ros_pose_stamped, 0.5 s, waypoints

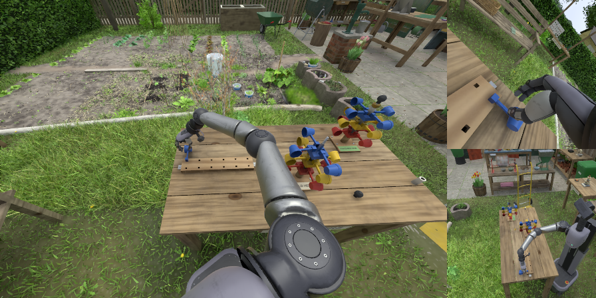R 618 -144 81, -7 4 -100, 51 86 0, 22, tips 13 22 104, 20 57 105, 5 56 105, -8 34 55. Base. Head -33 50. Camera 116 -44 646, 54 -35 -77, -54 -84 0
pose: {position: {x: 0.6179, y: -0.1440, z: 0.0809}, orientation: {x: -0.262, y: -0.964, z: -0.013, w: 0.038}}
gripper: {position: 0.0221}
thumb: {thumb_x: 0.0126, thumb_y: 0.0219, thumb_z: 0.1044}
index: {index_x: 0.0201, index_y: 0.0570, index_z: 0.1054}
middle: {middle_x: 0.0054, middle_y: 0.0564, middle_z: 0.1048}
ring: {ring_x: -0.0084, ring_y: 0.0340, ring_z: 0.0554}
base: {forward: 0.0000, left: 0.0000, turn_left: 0.000}
head: {pan: -0.576, tilt: 0.871}

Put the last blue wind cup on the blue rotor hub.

pose: {position: {x: 0.6160, y: -0.1454, z: 0.0474}, orientation: {x: -0.266, y: -0.963, z: -0.013, w: 0.039}}
gripper: {position: 0.0171}
thumb: {thumb_x: 0.0126, thumb_y: 0.0255, thumb_z: 0.1039}
index: {index_x: 0.0201, index_y: 0.0540, index_z: 0.1054}
middle: {middle_x: 0.0054, middle_y: 0.0549, middle_z: 0.1048}
ring: {ring_x: -0.0083, ring_y: 0.0340, ring_z: 0.0554}
base: {forward: -0.0001, left: -0.0002, turn_left: 0.000}
head: {pan: -0.573, tilt: 0.871}
